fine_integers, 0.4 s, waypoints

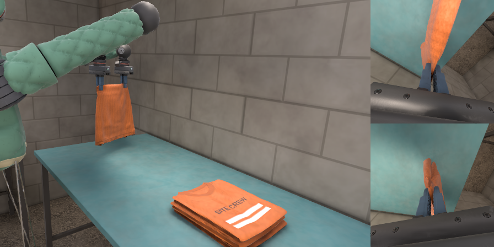R 597 203 1187, 0 0 -100, -40 92 0, 7. L 788 284 1188, 1 0 -100, -39 92 0, 7. Base. Camera -23 -1188 1343, 66 72 -22, 75 -66 6
59740,20343,118667,6371,-30754,32,730,78821,28449,118833,-6282,30706,-31,697,0,0,0

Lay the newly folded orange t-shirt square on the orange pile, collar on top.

58921,25186,118643,-40,-31389,-68,695,79773,25114,118811,53,31328,-78,473,-2,1,-1
